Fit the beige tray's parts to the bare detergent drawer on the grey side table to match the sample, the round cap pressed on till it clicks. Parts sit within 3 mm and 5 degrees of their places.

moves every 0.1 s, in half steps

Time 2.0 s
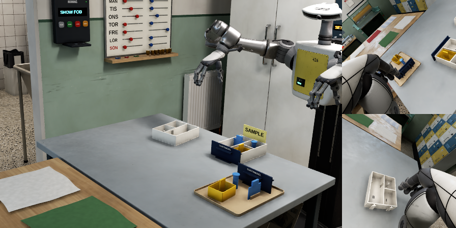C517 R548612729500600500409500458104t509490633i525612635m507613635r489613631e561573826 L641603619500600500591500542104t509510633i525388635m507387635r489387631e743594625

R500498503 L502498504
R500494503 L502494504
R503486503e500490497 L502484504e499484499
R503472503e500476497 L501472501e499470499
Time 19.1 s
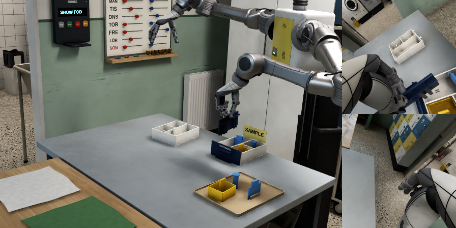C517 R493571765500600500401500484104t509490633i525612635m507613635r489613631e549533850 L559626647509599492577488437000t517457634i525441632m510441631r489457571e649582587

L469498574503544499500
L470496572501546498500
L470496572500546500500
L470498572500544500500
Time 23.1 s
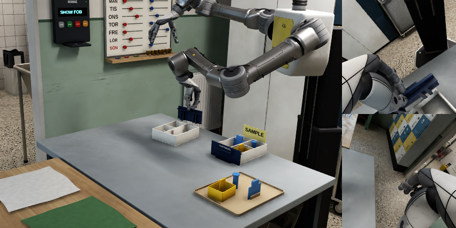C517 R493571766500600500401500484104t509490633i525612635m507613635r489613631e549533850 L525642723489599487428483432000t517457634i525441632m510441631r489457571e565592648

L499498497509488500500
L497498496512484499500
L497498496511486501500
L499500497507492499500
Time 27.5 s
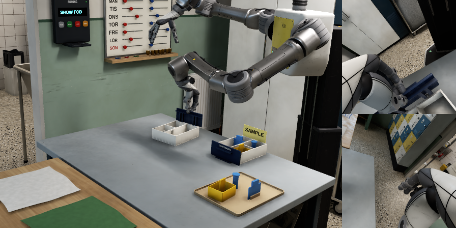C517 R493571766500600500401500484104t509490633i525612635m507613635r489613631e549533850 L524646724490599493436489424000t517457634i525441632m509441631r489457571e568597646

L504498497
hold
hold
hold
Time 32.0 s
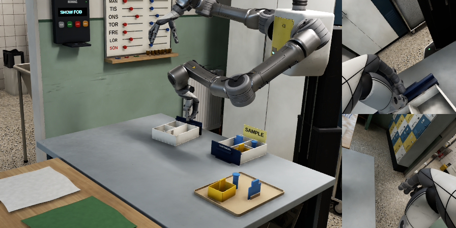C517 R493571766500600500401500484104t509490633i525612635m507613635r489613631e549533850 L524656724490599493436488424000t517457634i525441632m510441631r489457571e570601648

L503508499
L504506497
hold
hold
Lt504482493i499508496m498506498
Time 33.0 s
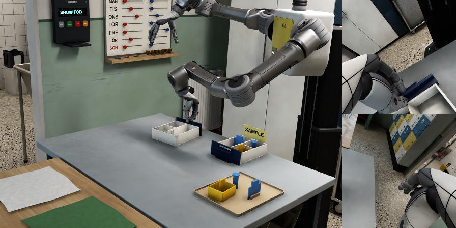C517 R493571766500600500401500484104t509490633i525612635m507613635r489613631e549533850 L524656724490599493436488424004t517460634i525439632m509439631r489457571e571601648

L504454488500498500500t500503500i500496501m501496500
L507434477501494498500t498510499i501488502m501490501
L510424454501488498500t498511500i501488503m499490503
L512426428501480498500i500491502
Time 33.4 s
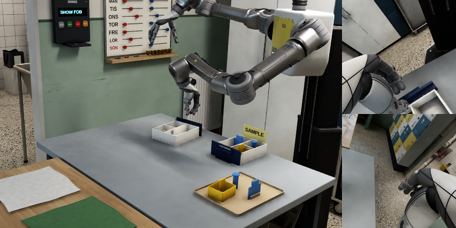C517 R493571766500600500401500484104t509490633i525612635m507613635r489613631e549533850 L525645719491599493439488422022t516468634i526429634m510430633r489457571e571597641

L515444407501474498500m497498502
L517464395501472498500m498499501
L518484388501470498500i500500501
L518494388501470498500i500501501
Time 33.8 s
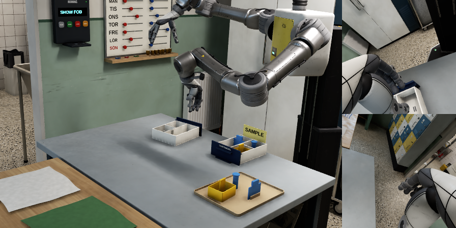C517 R493571765500600500401500484104t509490633i525612635m507613635r489613631e549533850 L528636699492599492455489411028t515471634i526425635m507428635r489457571e581594623

L520500389499470497500i500502500
L519500391499468497500
L517498390500468500500
L517498390500470500500
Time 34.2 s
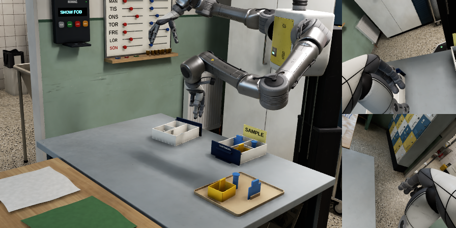C517 R493571765500600500401500484104t509490633i525612635m507613635r489613631e549533850 L531636676495599491476490403028t515471634i526427635m507428635r489457571e596591608

L518498388501470498500
L519500391501470498500
L517500390500470500500
L516498392500470500500
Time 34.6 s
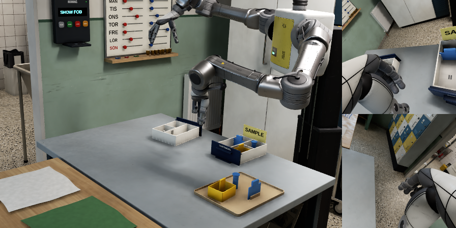C517 R493571765500600500401500484104t509490633i525612635m507613635r489613631e549533850 L534636653498600491498491400028t515471634i526427635m507428635r489457571e611587597

L519496391500470500500
L519498391500470500500
L519498391500468500500
L517498390500468500500
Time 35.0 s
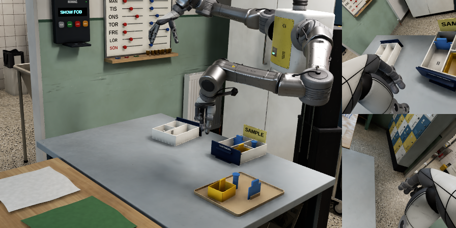C517 R493571765500600500401500484104t509490633i525612635m507613635r489613631e549533850 L537636630500600492520492402028t515471634i526427635m507428635r489457571e624581590

L516498392500470500500
L516498392500470500500
L518498393500470500500
L519498391500470500500
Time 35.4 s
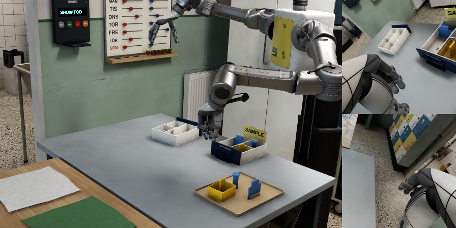C517 R493571765500600500401500484104t509490633i525612635m507613635r489613631e549533850 L540636607502600493541493409028t515471634i526427635m507428635r489457571e634576587

L519502391500470500500
L518508393500470500500
L519522395500470500500e505498498
L517534399500470500500e497504501
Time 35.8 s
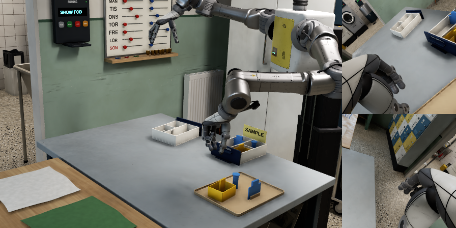C517 R493571765500600500401500484104t509490633i525612635m507613635r489613631e549533850 L543639584503600495559494420028t515471634i526427635m507428635r489457571e638574586

L516542405498472499500
L514542420498476499500
L510532445497484501500
L505516471497492501500
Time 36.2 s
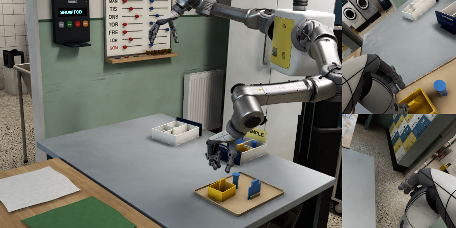C517 R493571765500600500401500484104t509490633i525612635m507613635r489613631e549533850 L546647567504600496572494431028t515471634i526427635m507428635r489457571e636577587

L502504492
hold
hold
hold
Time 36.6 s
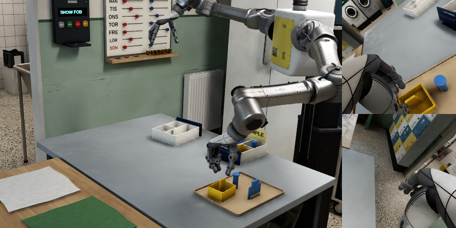C517 R493571765500600500401500484104t509490633i525612635m507613635r489613631e549533850 L546648565504600495573494432028t515471634i526427635m507428635r489457571e636578587

hold
hold
L502496505
L501496507
hold
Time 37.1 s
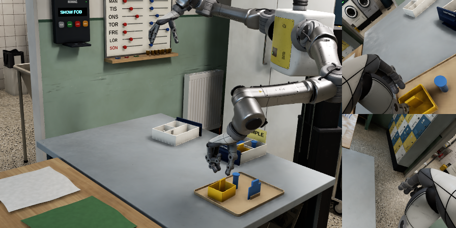C517 R493571765500600500401500484104t509490633i525612635m507613635r489613631e549533850 L546648566504600495573494432028t515471634i526427635m507428635r489457571e636578587

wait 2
L503500504
L503506504
L505518503
L506530501
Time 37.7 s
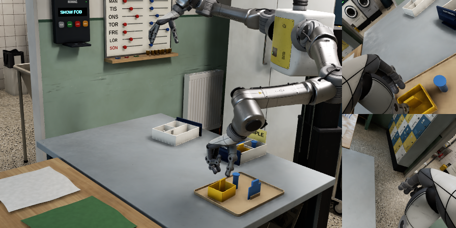C517 R493571765500600500401500484104t509490633i525612635m507613635r489613631e549533850 L546650566504600495573494432028t515471634i526427635m507428635r489457571e636579587

L506536501500498500500
L505534503
L505524503
L505510503
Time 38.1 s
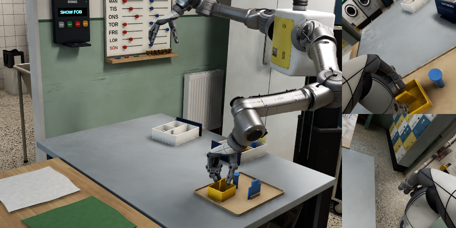C517 R493571765500600500401500484104t509490633i525612635m507613635r489613631e549533850 L547657566505600496573494432028t515471634i526427635m507428635r489457571e635583589

L503502504
hold
hold
hold
Lt503482499i500509500m499511499
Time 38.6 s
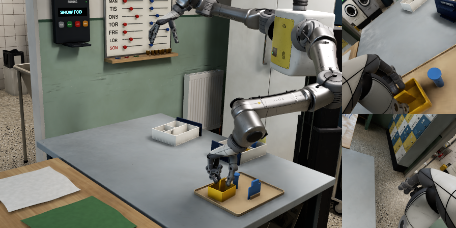C517 R493571765500600500401500484104t509490633i525612635m507613635r489613631e549533850 L547658566505600496573494432027t515471634i526428635m507428635r489457571e635583589

Lt505473495i498517495m499514496
Lt505475494i498517494m499515495
Lt503484494i497517493m499515493
Lt505475489i498516493m499515492
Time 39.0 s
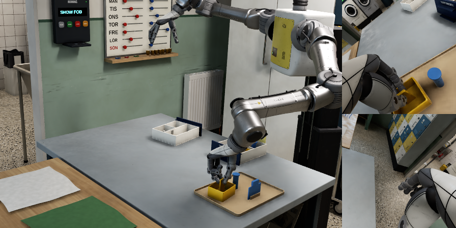C517 R493571765500600500401500484104t509490633i525612635m507613635r489613631e549533850 L547658566505600496573494432001t517457634i524439633m506440632r489457571e635583589

Lt506470485i498516492m499516490
Lm499515490
hold
hold
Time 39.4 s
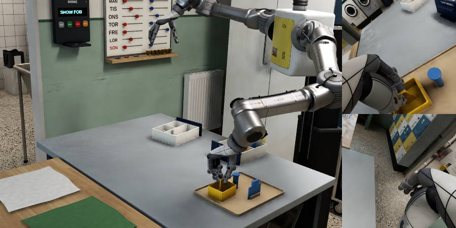C517 R493571765500600500401500484104t509490633i525612635m507613635r489613631e549533850 L547658566505600495573494432000t518456633i526440632m510440632r489457571e635583589

L503488504i496515493
L503476504
L501452507
L500428513
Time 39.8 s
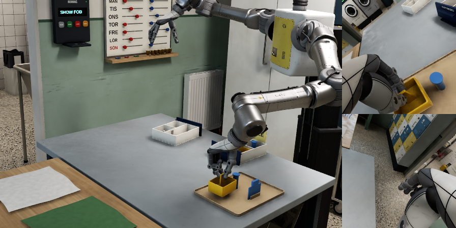C517 R493571765500600500401500484104t509490633i525612635m507613635r489613631e549533850 L547651567505600495573493432000t518456633i525440632m510440632r489457571e636581588

L493414537
L487412561
L482416580498500499500e511454488
L479422590e503458490
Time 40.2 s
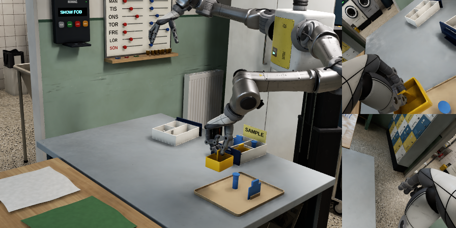C517 R493571765500600500401500484104t509490633i525612635m507613635r489613631e549533850 L544634579505600494573492432000t518456633i525440632m510440632r489457571e641571585

L475438599e494472495
L474454605499500497500
L473472612
L472486614498500499500
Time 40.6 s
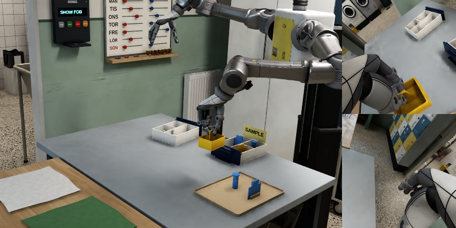C517 R493571765500600500401500484104t509490633i525612635m507613635r489613631e549533850 L538626601506600493573490432000t518456633i525440632m510440632r489457571e640566584

L472496614
L474498614498500499500
L473498616
L471498615497500501500
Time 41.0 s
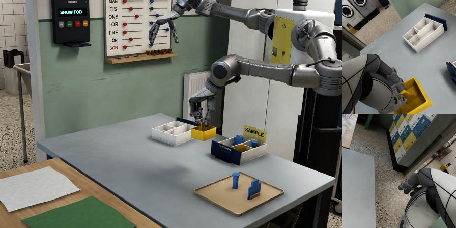C517 R493571765500600500401500484104t509490633i525612635m507613635r489613631e549533850 L533626624507599491573488433000t518456633i525440632m510440632r489457571e632572586

L472498614497500501500
L472498614
L472496614498500499500
L472496614
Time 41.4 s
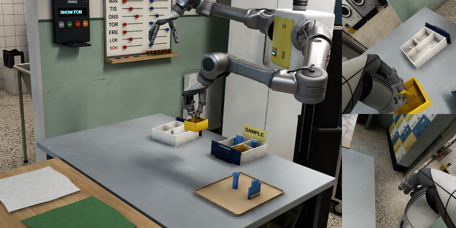C517 R493571765500600500401500484104t509490633i525612635m507613635r489613631e549533850 L527626647508599489573487433000t518456633i525440632m510440632r489457571e619581592

L474498614498500499500
L475498613497500501500
L473496612497500501500
L473496612498500499500
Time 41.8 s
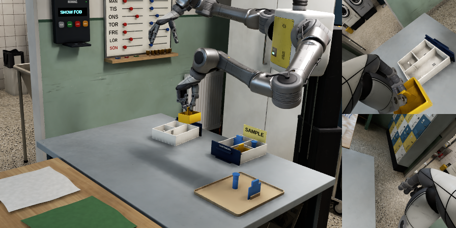C517 R493571765500600500401500484104t509490633i525612635m507613635r489613631e549533850 L521626670508599487573485434000t518456633i525440632m510440632r489457571e603588602

L472498614498500499500
L472498614498502499500
L473498612497502501500
L473502612497500501500
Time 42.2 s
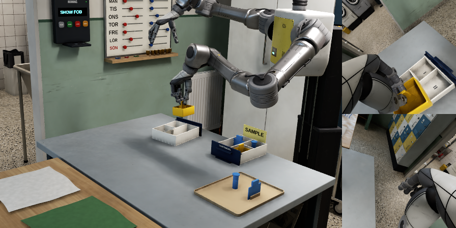C517 R493571765500600500401500484104t509490633i525612635m507613635r489613631e549533850 L515626693509598485573483433000t518456633i525440632m510440632r489457571e586592617

L474512610497500501500
L475524608498500499500
L478542597498500499500
L483556579
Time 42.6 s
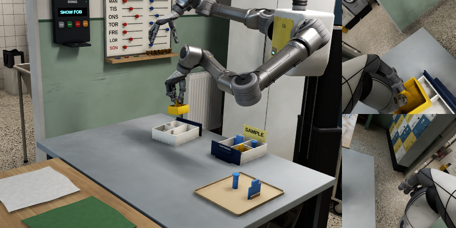C517 R493571766500600500401500484104t509490633i525612635m507613635r489613631e549533850 L510633715511598483573480434000t518456633i525440632m510440632r489457571e574596635

L489558548499500502500
L496552521
L501536503
L504520497
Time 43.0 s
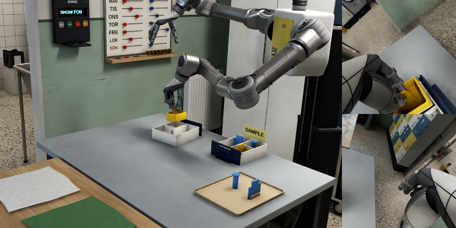C517 R493571765500600500401500484104t509490633i525612635m507613635r489613631e549533850 L509642720511598482573480434000t518456633i525440632m510440632r489457571e574601642

hold
hold
hold
hold
hold
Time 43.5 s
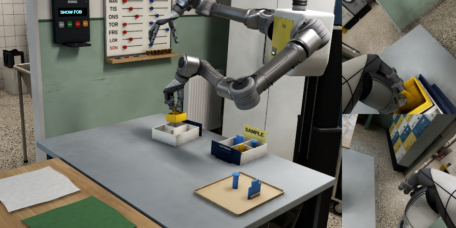C517 R493571766500600500401500484104t509490633i525612635m507613635r489613631e549533850 L509643720510598483573481434000t518456633i525440632m510440632r489457571e574602642

hold
L504498497
L503498495
L503498495
hold
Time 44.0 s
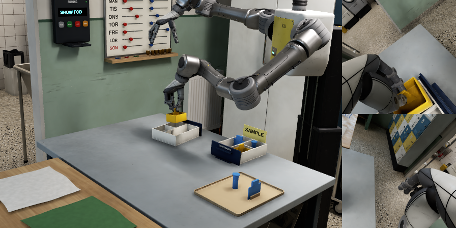C517 R493571765500600500401500484104t509490633i525612635m507613635r489613631e549533850 L509643719510598483573481434000t518456633i525440632m510440632r489457571e574602641

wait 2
L504500497499498502500
L505504498497494505500
L505506498498492508500
L505504498498494508500
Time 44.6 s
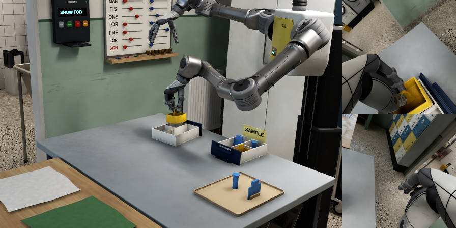C517 R493571766500600500401500484104t509490633i525612635m507613635r489613631e549533850 L509644719508598482576482437000t518456633i525440632m510440632r489457571e575603641

L504506497497496505500
L504510497499498502500
L502510501
L502508505
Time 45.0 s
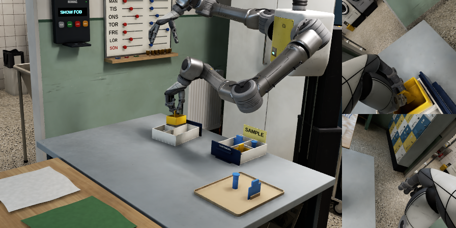C517 R493571766500600500401500484104t509490633i525612635m507613635r489613631e549533850 L509646719506598481577483438000t518456633i525440632m510440632r489457571e576605641

L502506505
L503508499502500501500
L503508495505500503500
L504508491508500502500
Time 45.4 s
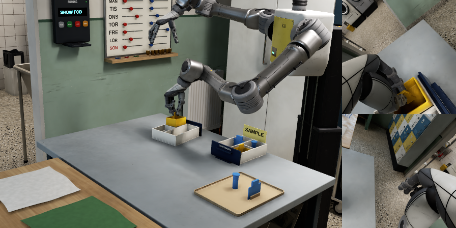C517 R493571766500600500401500484104t509490633i525612635m507613635r489613631e549533850 L509648719506598483577485438000t518456633i525440633m510440632r489457571e578606642

L505508489510500503500
L505508489513500502500
L504508491513500502500
L504508493508500502500
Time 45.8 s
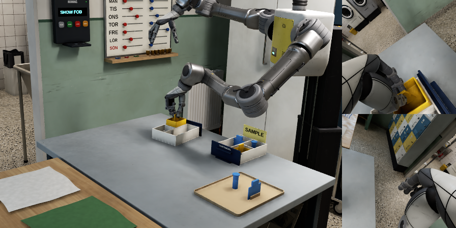C517 R493571765500600500401500484104t509490633i525612635m507613635r489613631e549533850 L509650718505599491577490437000t518456633i525440632m510440632r489457571e582609638

L502508496504500502500
L503508499
L503510499
L503510499
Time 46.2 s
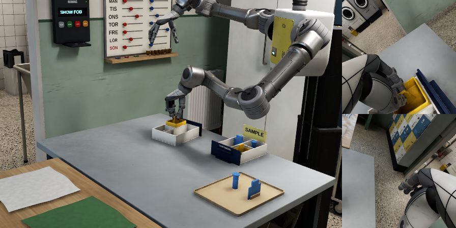C517 R493571766500600500401500484104t509490633i525612635m507613635r489613631e549533850 L509652718504600492577492437000t518456633i525440632m510440632r489457571e583610638

L503510499
L503508499
L503508499
L503508499
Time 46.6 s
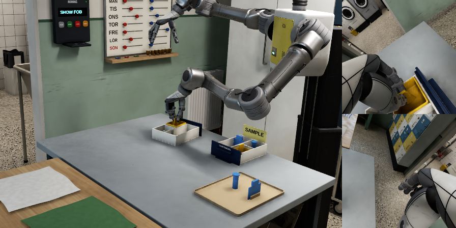C517 R493571765500600500401500484104t509490633i525612635m507613635r489613631e549533850 L509654718504600492577492437000t518456633i525440632m510440632r489457571e584611638

L503508499
L503508499
L503508499
L503508499
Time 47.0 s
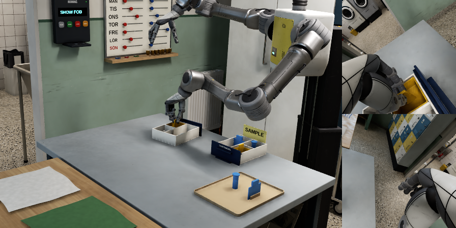C517 R493571765500600500401500484104t509490633i525612635m507613635r489613631e549533850 L509657718504600492577492437000t518456633i525440633m510440632r489457571e584612639

L503508499
L503506499
hold
hold
L503498499t503483493i498509496m497506497
